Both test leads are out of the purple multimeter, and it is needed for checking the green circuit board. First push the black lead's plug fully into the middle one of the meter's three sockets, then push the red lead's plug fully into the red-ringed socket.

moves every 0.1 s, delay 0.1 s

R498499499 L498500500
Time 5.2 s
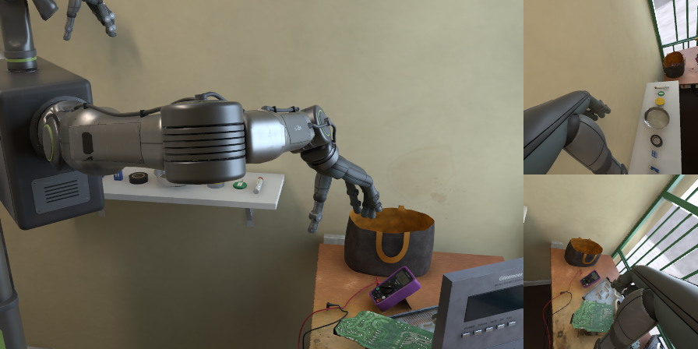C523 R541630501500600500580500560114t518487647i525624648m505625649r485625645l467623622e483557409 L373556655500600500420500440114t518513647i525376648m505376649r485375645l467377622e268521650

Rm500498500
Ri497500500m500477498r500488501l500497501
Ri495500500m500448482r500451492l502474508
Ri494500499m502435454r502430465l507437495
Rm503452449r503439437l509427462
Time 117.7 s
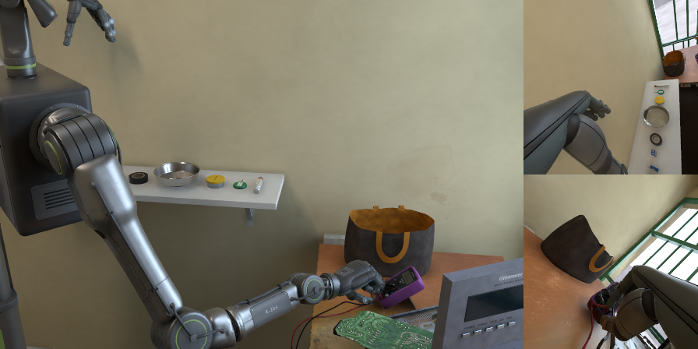C523 R574712551562576522558438552006t518539648i519573649m508552588r488548578l475547571e460683473 L372560655500600500420500440114t518513647i525376648m505376649r485375645l467377622e268524649

hold
hold
hold
R504510497i499501500
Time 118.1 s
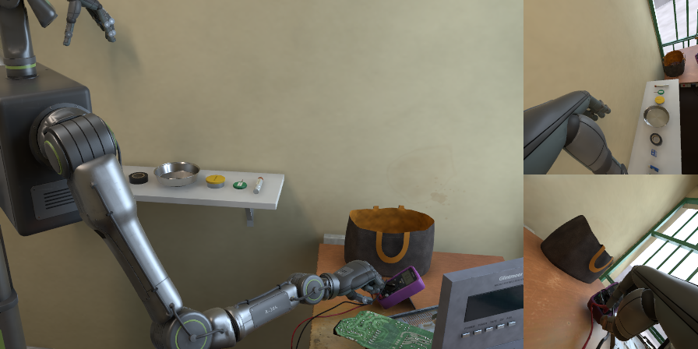C523 R574712551562576522558438552006t518539648i518572650m508552588r488548578l475547571e460683473 L372560655500600500420500440114t518513647i525376648m505376649r485375645l467377622e268524649

R505511497
R505513497
R505514496
R506515496
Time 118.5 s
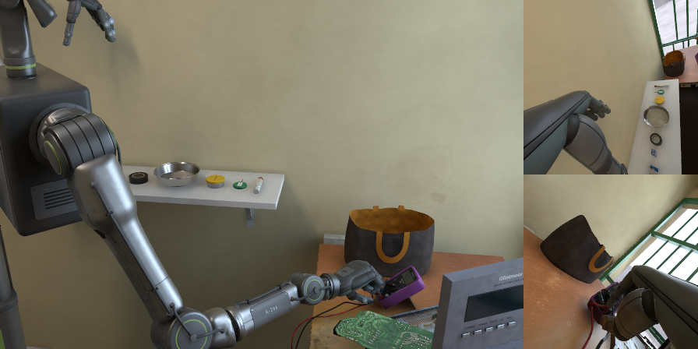C523 R574712551562576522558437552006t518539648i518573649m508552588r488548578l475547571e460683473 L372560655500600500420500440114t518513647i525376648m505376649r485375645l467377622e268524649

hold
Ri500498500
hold
R504514496i500495499
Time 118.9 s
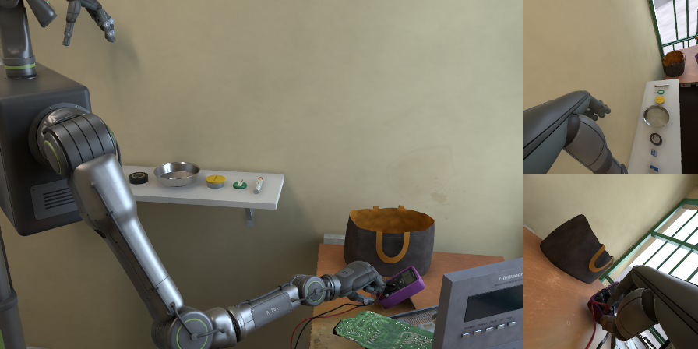C523 R575712551562575522557437552008t518538648i518577650m508552588r488548578l475547571e461683474 L372560655500600500420500440114t518513647i525376648m505376649r485375645l467377622e268524649

Ri500494499
hold
Ri501493499
Ri501492499
hold
R503514495i501491498
R504516494
R504517494i501491498
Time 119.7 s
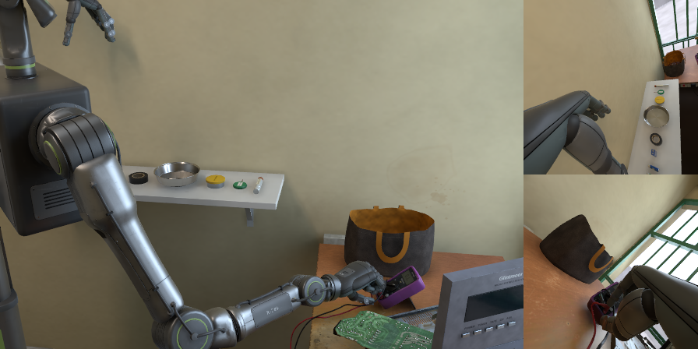C523 R575712551562575523557437552008t518538648i518576650m508552588r488548578l475547571e461683474 L371560655500600500420500440114t518513647i525376648m505376649r485375645l467377622e268524649

R504519493i501491498
R504520493i501490498
R504522492
R505523492i501489498
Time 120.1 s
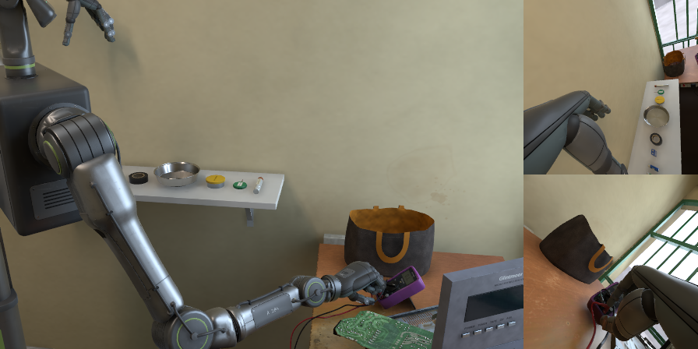C523 R575712551563574523557436552008t518538648i518575649m508552588r488548578l475547571e461683474 L371560655500600500420500440114t518513647i525376648m505376649r485375645l467377622e268524649

hold
hold
hold
hold
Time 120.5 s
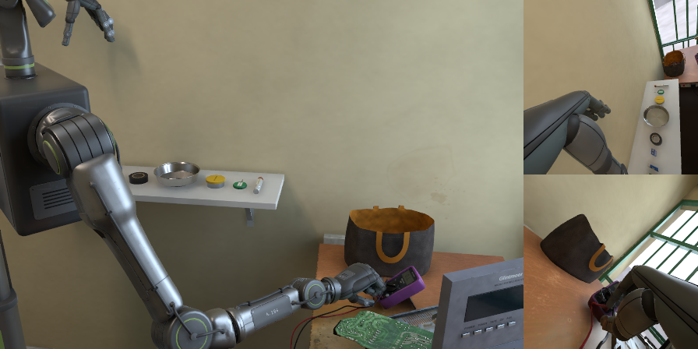C523 R575713551563574523557436552006t518538648i518573649m508552588r488548578l475547571e461683474 L371560655500600500420500440114t518513647i525376648m505376649r485375645l467377622e268524648

R502509497499501502500
R499500499500500500500
R494491499
R489483499
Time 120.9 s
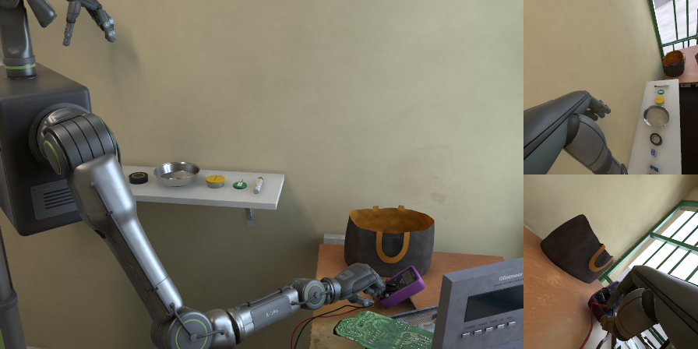C523 R575713551563574523556436552006t518538648i518573649m508552588r488548578l475547571e460683473 L372560655500600500420500440114t518513647i525376648m505376649r485375645l467377622e268524648

R482472497
R475461495t500499500i500498499
R472455492t500495500i499510501
R471453489t500492500i498515501
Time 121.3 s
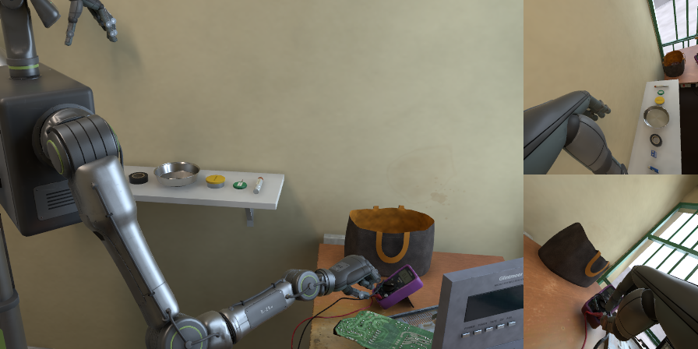C523 R570705550563574523557436552003t518538648i519566648m508552588r488548578l475547571e457684470 L373560655500600500420500440114t518513647i525376648m505376649r485375645l467377622e268525649

R474456487t500489500i499517501 L500500499
R477460487
R481467488
R484473490
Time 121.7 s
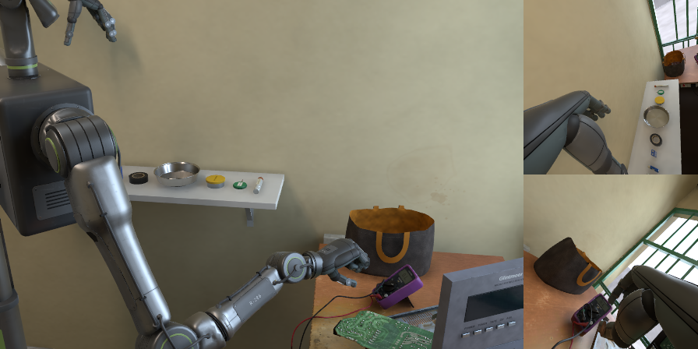C523 R563693546563574523557436552021t518528648i518582649m508552588r488548578l475547571e454684462 L372560655500600500420500440114t518513647i525376648m505376649r485375645l467377622e268525649

R489482493
hold
hold
hold
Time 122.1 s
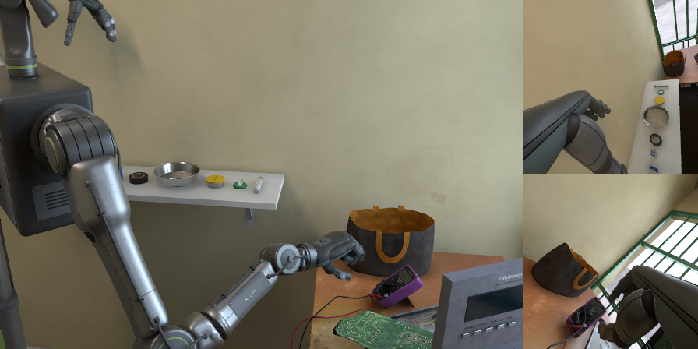C523 R559686544563574523557436552024t518526648i518584649m508552588r488548578l475547571e454682457 L372560655500600500420500440114t518513647i525376648m505376649r485375645l467377622e268524649

hold
hold
hold
hold
hold
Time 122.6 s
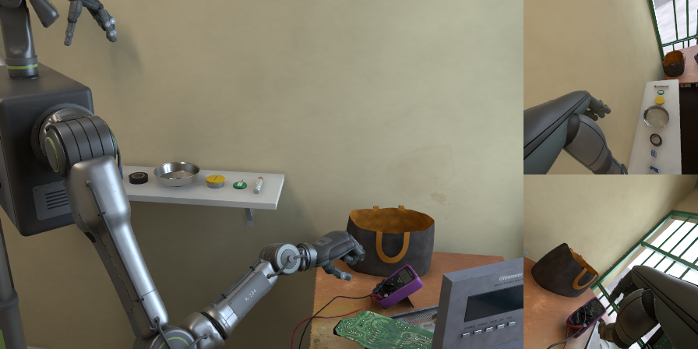C523 R559686544563574523557436552024t518526648i518584649m508552588r488548578l475547571e454682457 L373560655500600500420500440114t518513647i525376648m505376649r485375645l467377622e268524649

hold
hold
hold
hold
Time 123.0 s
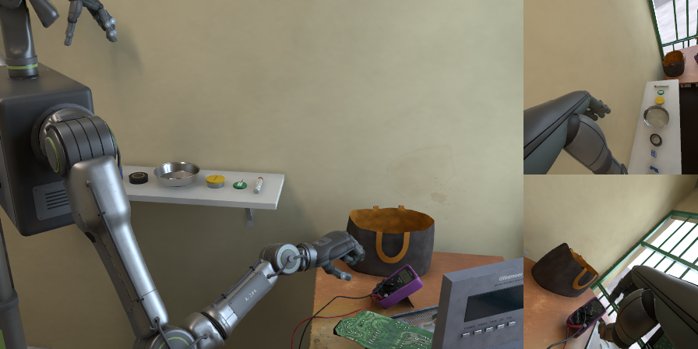C523 R559686544563574523557436552024t518526648i518584649m508552588r488548578l475547571e454682457 L373560655500600500420500440114t518513647i525376648m505376649r485375645l467377622e268524649

hold
hold
hold
hold
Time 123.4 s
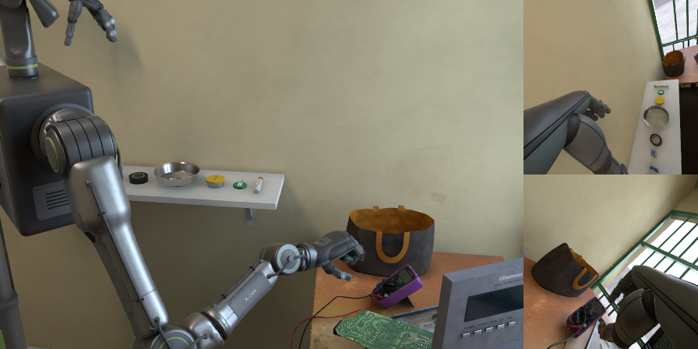C523 R559686544563574523557436552024t518526648i518584649m508552588r488548578l475547571e454682457 L373560655500600500420500440114t518513647i525376648m505376649r485375645l467377622e268524649

done
